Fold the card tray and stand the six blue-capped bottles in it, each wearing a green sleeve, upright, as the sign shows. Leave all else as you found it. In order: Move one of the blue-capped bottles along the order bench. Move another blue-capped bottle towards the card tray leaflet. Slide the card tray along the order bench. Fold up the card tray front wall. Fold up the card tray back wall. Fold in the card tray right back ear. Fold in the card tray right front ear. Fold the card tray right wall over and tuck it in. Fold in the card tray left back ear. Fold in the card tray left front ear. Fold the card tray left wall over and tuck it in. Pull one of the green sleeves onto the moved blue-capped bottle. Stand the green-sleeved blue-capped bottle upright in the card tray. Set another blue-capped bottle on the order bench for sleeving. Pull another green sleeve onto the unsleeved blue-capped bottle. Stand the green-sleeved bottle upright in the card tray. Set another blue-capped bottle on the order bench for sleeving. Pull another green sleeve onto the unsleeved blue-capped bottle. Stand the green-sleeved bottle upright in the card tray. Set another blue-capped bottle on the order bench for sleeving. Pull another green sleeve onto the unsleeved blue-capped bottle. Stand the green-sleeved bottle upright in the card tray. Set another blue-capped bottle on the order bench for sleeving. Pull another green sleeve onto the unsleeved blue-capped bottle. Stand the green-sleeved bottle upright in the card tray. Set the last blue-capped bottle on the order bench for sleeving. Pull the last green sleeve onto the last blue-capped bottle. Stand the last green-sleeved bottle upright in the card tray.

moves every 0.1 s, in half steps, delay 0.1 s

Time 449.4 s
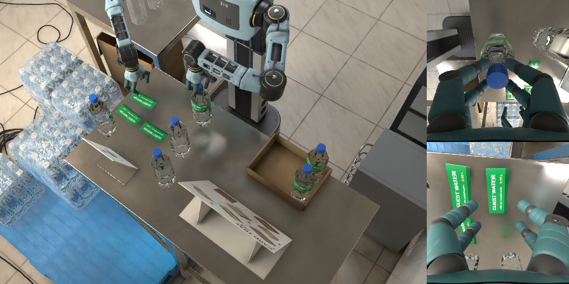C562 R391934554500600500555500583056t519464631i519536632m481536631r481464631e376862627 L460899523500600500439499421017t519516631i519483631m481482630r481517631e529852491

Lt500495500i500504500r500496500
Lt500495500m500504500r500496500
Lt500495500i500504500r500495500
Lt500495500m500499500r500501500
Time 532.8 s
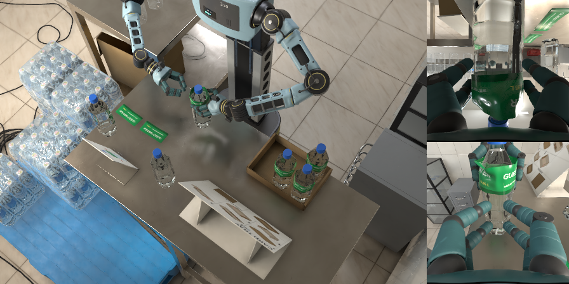C562 R439922537577526441439500421016t518484631i519515631m481516631r481484631e388886643 L462920520431550553439500421067t519541631i519458631m481456631r481547631e572870504

Lt500501500i500505500
Li500501500m500505500
Li500499500m500505500
Lm500501500
Lt500494500i500510500m500509500r500489501
Lt500487499i500519497m500519498r500479500
Lt500483498i500526495m500527496r500471498
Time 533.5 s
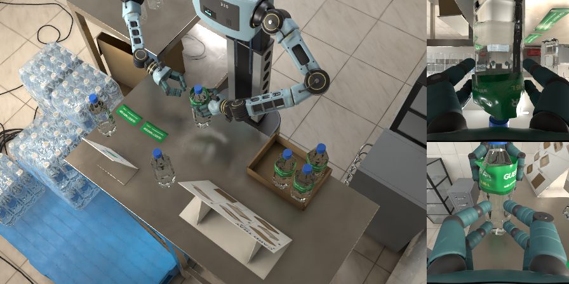C562 R440922537577526441439500421016t518484631i519515631m481516631r481484631e388886643 L462920520431550553439500421065t519542631i519461631m481457631r481548631e572870504

Lt500483498i500526495m500527496r500471498
Lt500483498i500526495m500528496
L502502502r500471497
L502506504
L500510502
L500514502
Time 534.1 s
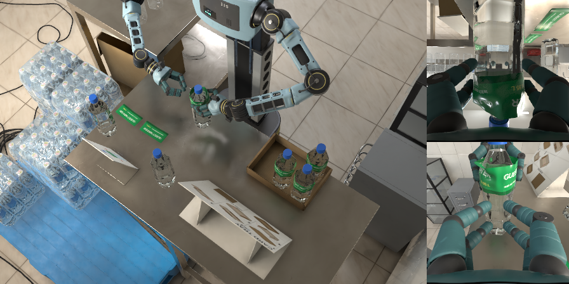C562 R440922537577526441439500421016t518484631i519515631m481516631r481484631e388886643 L462920520431550553439500421060t519540631i519464631m481458631r481547631e572870504

L500518502
L500520504
L500522504
L500524504
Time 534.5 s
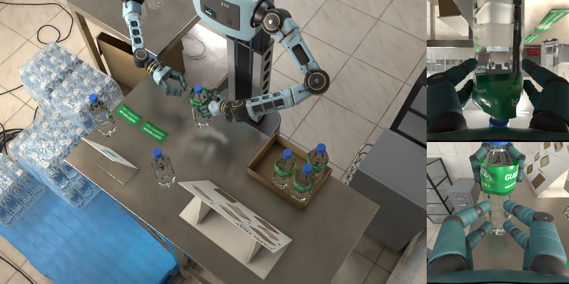C562 R440922537577526441439500421016t518484631i519515631m481516631r481484631e388886643 L462921520431550553439499421059t518539631i519464631m481458631r481547631e572870504

L500526504
L500526504
L498526504
L498526506t500483498i500524495m500529495r500470497
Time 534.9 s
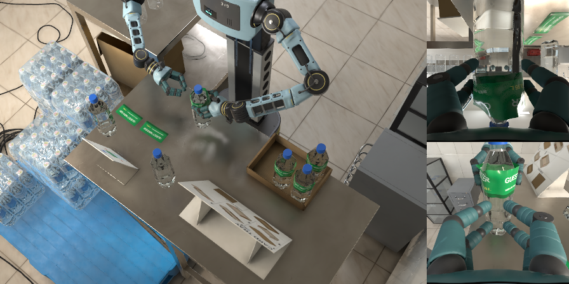C562 R440922537577526441439500421016t518484631i519515631m481516631r481484631e388887642 L463923519431550553439499421057t518539630i519466630m481458631r481547631e571871504

hold
hold
hold
hold
L496506506
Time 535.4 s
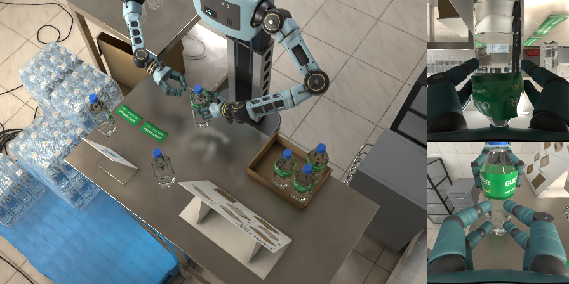C562 R440922537576526441439500421016t518484631i519515631m481516631r481484631e388887642 L463924519431550552439499420056t518539630i519467630m481458631r481547631e571871504

L496500506m500528495
L496498506t501490500i500514499m500520498r500478499
Lt501503501i500496502m500504501r500493501
Lt501511501i500484501m500492500r500503500
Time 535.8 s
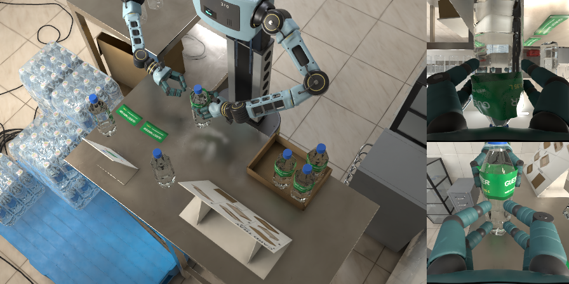C562 R440922537576526441439500421016t518484631i519515631m481516631r481484631e388887643 L463924519431550552439500421057t518539631i519465631m481457631r481546631e571871504

Lt501513500i500482500m500491499r500505500
Li500484499m500491499r500505500
Lt500504500i500493500m500495500
L502498502i500498500m500499500r500501500
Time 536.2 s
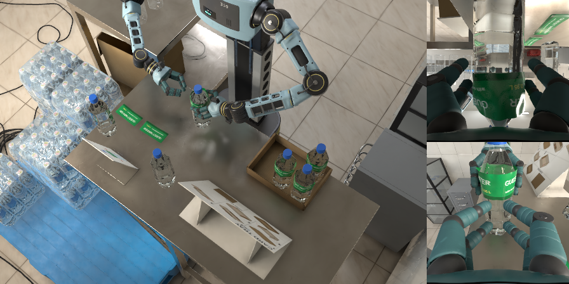C562 R439922537576526441439500421016t518484631i519515631m481516631r481484631e388886643 L462924520431550553439500421086t519551631i519449631m481449631r481551631e571871504

Li500501500
Lt500499500
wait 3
L500490502
L500480504
L500470504
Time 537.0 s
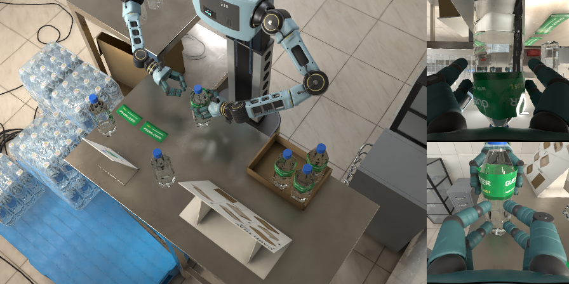C562 R440922537577526441439500421016t518484631i519515631m481516631r481484631e388886643 L462923520431550553439500421086t519551631i519449631m481449631r481551631e571871504

L500468504
L500476504
hold
L500494502
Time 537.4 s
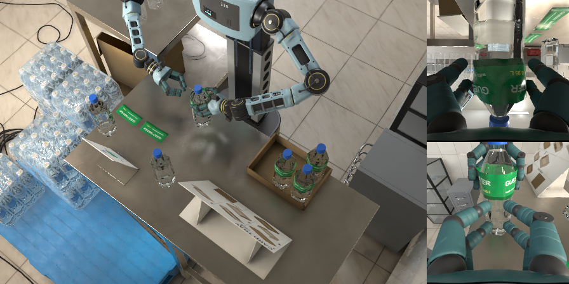C562 R440922537577526441439500421016t518484631i519515631m481516631r481484631e388886643 L462919520431550553439500421085t519551631i519449631m481449631r481551631e572869504

hold
hold
Lt500496500i500505500m500505500r500495500
hold
Lt500496500i500505500m500505500r500495500
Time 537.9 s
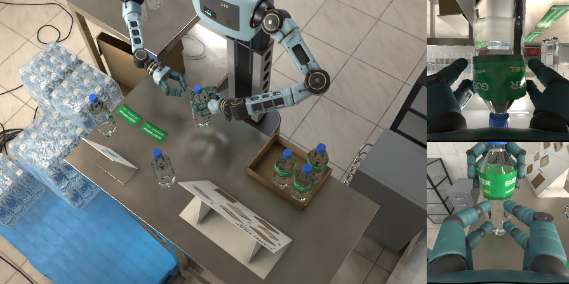C562 R440922537577526441439500421016t518484631i519515631m481516631r481484631e388886643 L462919520431550553439500421084t519550631i519450631m481450631r481550631e572869504

Lt500496500i500505500m500505500r500495500
Lt500496500i500505500m500505500r500495500
Lt500496500i500505500m500505500r500495500
Lt500495500i500505500m500505500r500494500
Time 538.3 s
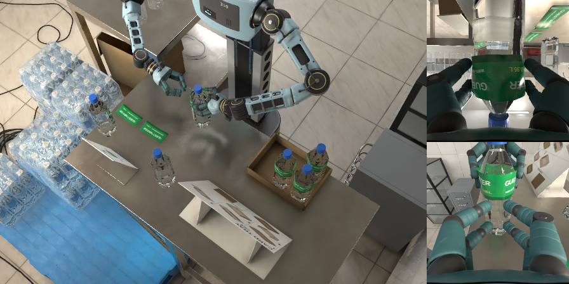C562 R439922537577526441439500421016t518484631i519515631m481516631r481484631e388886643 L462919520431550553439500421072t519545631i519456631m481456631r481548631e572869504

Lt500495500i500505500m500505500
Li500505500r500499500
Lt500495500i500505500
Lt499500500i500505500m500505500
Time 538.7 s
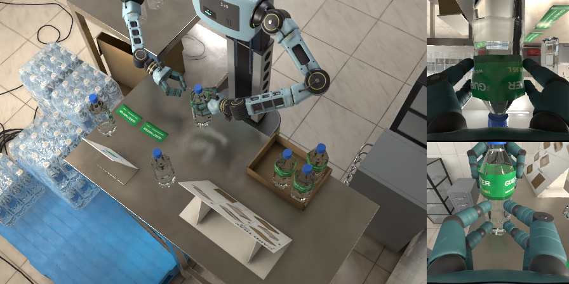C562 R440922537577526441439500421016t518484631i519515631m481516631r481484631e388886643 L462919520431550553439500421067t519542631i519459631m481457631r481548631e572869504

Li500505500m500505500
Li500505500m500501500
Lt500499500i500502500m500502500r500497501
Lt501494500i500508500m500508500r500490501
Lt501490500i500514499m500514500r500484501
Lt500488499i500517498m500517498r500481500
Lm500517498r500481500
Li500517498m500518498
L500502504t500489499r500481499
L500506504i500517498
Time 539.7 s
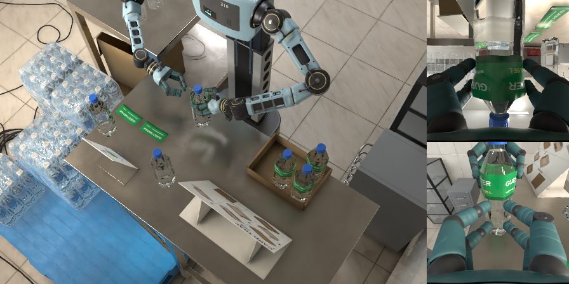C562 R440922537577526441439500421016t518484631i519515631m481516631r481484631e388886643 L462919520431550553439500421065t519543631i519461631m481459631r481548631e572869504

L500510504i500517498
L500514502t500488500m500518498r500480499
L500516502i500518498
L500518502m500519498
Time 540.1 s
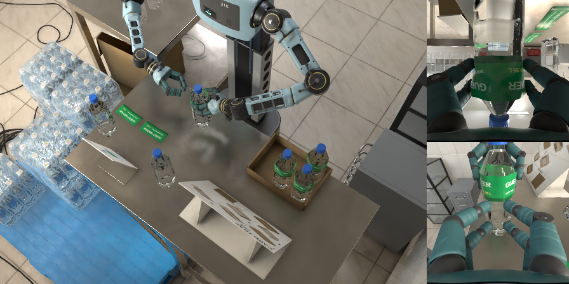C562 R440922537577526441439500421016t518484631i519515631m481516631r481484631e388886643 L462919520431550552439500421064t519541630i519462631m481459631r481547631e572869504

L500520502
L500520502e490504496
L500518502
L500518502
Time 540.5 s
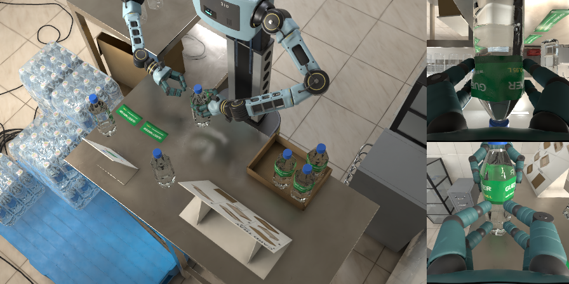C562 R440922537577526441439500421016t518484631i519515631m481516631r481484631e388887643 L462922520431550552439500421064t519541631i519462631m481459631r481547631e572870504

L500518502
L500518502
hold
hold
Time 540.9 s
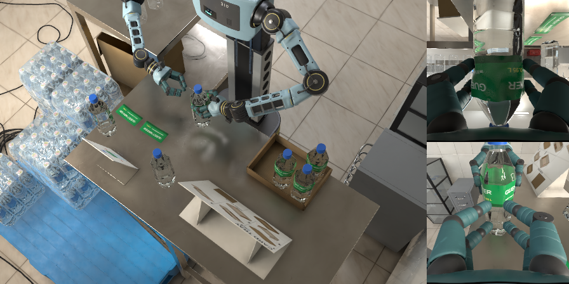C562 R440922537577526441439500421016t518484631i519515631m481516631r481484631e388887643 L462923520431550552439500421063t519541631i519462631m481459631r481547631e571870504

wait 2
L500508502
L500510502
L500512502
L500514502
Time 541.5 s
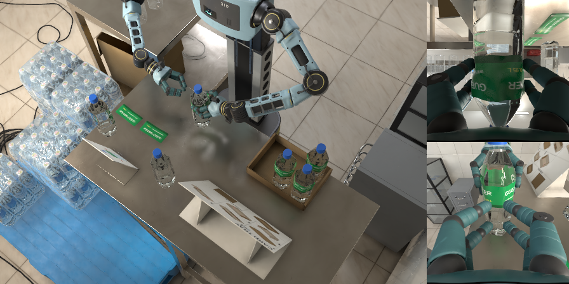C562 R440922537577526441439500421016t518484631i519515631m481516631r481484631e388887643 L462924520431550552439500421064t519541631i519462631m481458631r481547631e571871504

hold
hold
hold
hold
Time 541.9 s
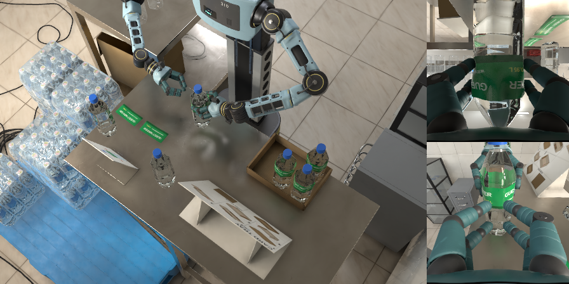C562 R440922537577526441439500421016t518484631i519515631m481516631r481484631e388887643 L462925520431550552439500421064t519541631i519462631m481459631r481547631e571871504

L500504502t500491500i500515499m500516499r500483500
L500502502t500498501i500504501m500506501r500491501
Lt500507501i500491501m500494501r500501501
Lt500510500i500487500m500490500r500505500
Lt500510500i500486499m500489499r500506500
Li500492499m500493499
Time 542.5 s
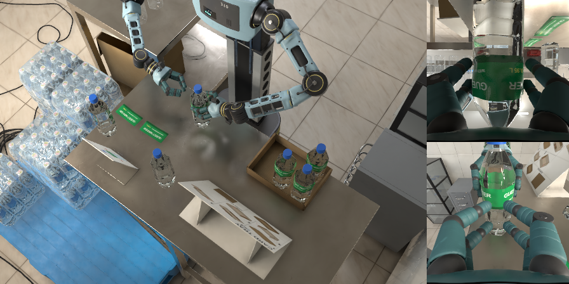C562 R439922537577526441439500421016t518484631i519515631m481516631r481484631e388887643 L462925520431550553439500421080t519549631i519453632m481452632r481549631e571871504

Lt500502500m500497500r500502500
hold
L500498502
Lm500501500
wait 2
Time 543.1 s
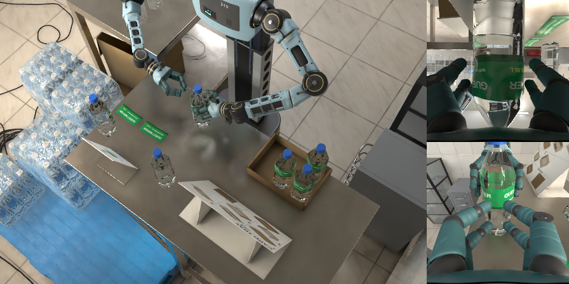C562 R440922537577526441439500421016t518484631i519515631m481516631r481484631e388886643 L462925520431550553439500421088t519552631i519448631m481448632r481552631e571871504

R482478518506500508500t500488500i500513500m500513500r500487500 L518482488
R462456532512500516500t500480500i500521500m500520500r500480500 L536464474
R446436546516500522500 L552448462
R444432550520498526500 L556438462498500498500t500495500i500506500m500505500r500495500
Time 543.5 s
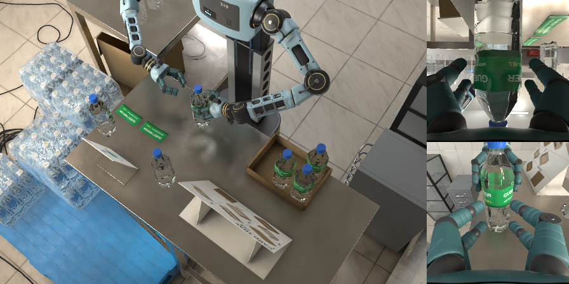C562 R435917540575533442439500421049t518467631i519532631m481531631r481469631e384880646 L466921517431550552439500421089t519552631i519448631m481448632r481552631e574868505

R452444546528490544500 L544418470492500488500t500489500i500512500m500511500r500489500
R464460538538482564500 L530396480482502478500t500489500i500512500r500489500
R470476532546476582500 L518378486476502468500t500489500i500512500m500511500r500489500
R472484528550474592500 L512374490470502464500t500489500i500512500m500511500r500489500
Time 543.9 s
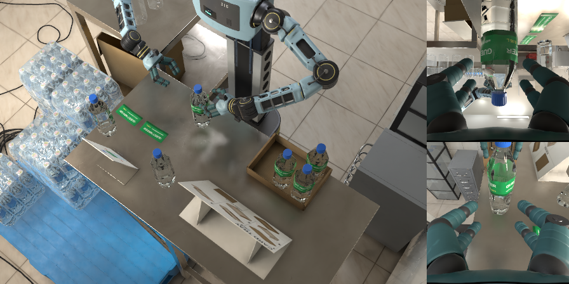C562 R429911547565561456446497416056t518464631i519536631m481536631r481464631e380868647 L472907513436559549439500421065t519540631i519460631m481459632r481542631e579859506

R470488526550474596500 L506388498468500458500t500490500i500510500m500511500r500489500
R472488524550474598500e482472374 L498406506464500454500t500497499i500505499m500504499r500496499
R474488524550472598500 L482420516458500446500t500494498i500511498m500510498r500490498
R476488524546466596500 L466426526452500440500t500498500i500502500m500503500r500498500
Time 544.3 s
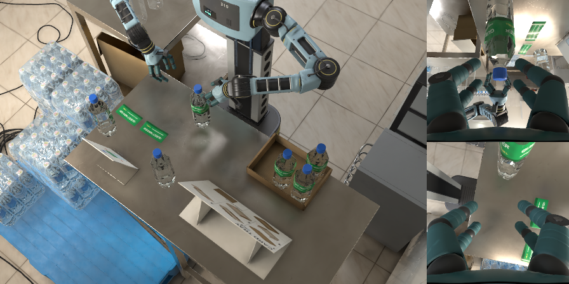C562 R425910552536591480459496409056t518464631i519536631m481536631r481464631e377865636 L472893513450577539438501421048t519532631i519468631m481467631r481533631e577856503

R478490522528440574500 L450434534446500436500t500494500i500506500m500508499r500492499
R482496520512408548500 L440442542444498434500t500500501i500498501m500499501r500501501e282456440
R488502522504382522500e500484482 L438462548446498438500m500498500e282444466
R490506522502368508500 L444480548452498446500e312436490
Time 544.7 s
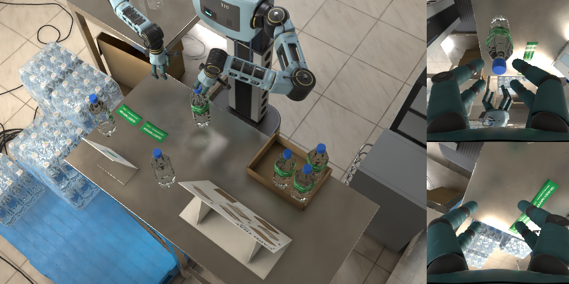C562 R421909555502600499492499400056t518464631i519536631m481536631r481464631e377862619 L466884517480596518439502421040t519528631i519472631m481472631r481528631e553854492

R492506522500362504500 L460490536464500464500r500501500e368448504
R494506520500362502500 Lt500501500i500499500
R498506516500360502500 L494498506490500492500
R498508508500364500500
